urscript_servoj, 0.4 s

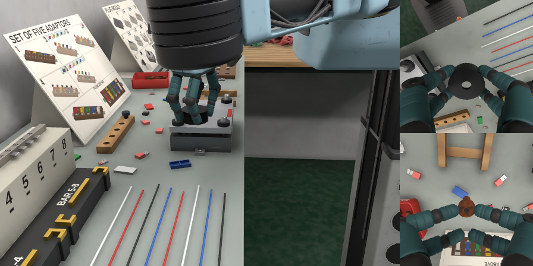R joints 82 73 -86 101 88 -86 -67, 457 -370 121, -1 1 -100, -8 100 2, 16, tips 19 -16 109, 19 17 109, -19 10 106, -19 -10 106. L joints 81 45 -86 134 83 -93 -25, 322 107 135, 1 1 -100, 40 92 1, 32, tips 19 24 130, 19 -24 130, -19 -24 130, -19 24 130. Torso joints 739. Base. Camera 239 819 392, 10 -92 -39, -100 -10 -2
servoj([1.4232, 1.2767, -1.5025, 1.7658, 1.5309, -1.5089, -1.1632]) # right
rq_move(217) # right
set_thumb([0.019, -0.016, 0.109]) # right
set_index([0.019, 0.017, 0.109]) # right
set_middle([-0.019, 0.010, 0.106]) # right
set_ring([-0.019, -0.010, 0.106]) # right
servoj([1.4124, 0.7840, -1.5047, 2.3364, 1.4494, -1.6211, -0.4365]) # left
rq_move(183) # left
set_thumb([0.019, 0.024, 0.130]) # left
set_index([0.019, -0.024, 0.130]) # left
set_middle([-0.019, -0.024, 0.130]) # left
set_ring([-0.019, 0.024, 0.130]) # left
set_torso([0.739])
set_base([0.000, 0.000, 0.0000])

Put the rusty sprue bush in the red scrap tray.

servoj([1.4826, 1.1919, -1.5581, 1.2915, 1.5630, -1.4968, -1.5856]) # right
rq_move(252) # right
set_thumb([0.019, -0.013, 0.107]) # right
set_index([0.019, 0.010, 0.105]) # right
servoj([1.4147, 0.7833, -1.5023, 2.3366, 1.4538, -1.6237, -0.4358]) # left
rq_move(218) # left
set_thumb([0.018, 0.001, 0.121]) # left
set_index([0.022, 0.014, 0.109]) # left
set_middle([-0.016, 0.015, 0.108]) # left
set_ring([-0.016, -0.015, 0.109]) # left
set_base([0.000, 0.000, -0.0002])
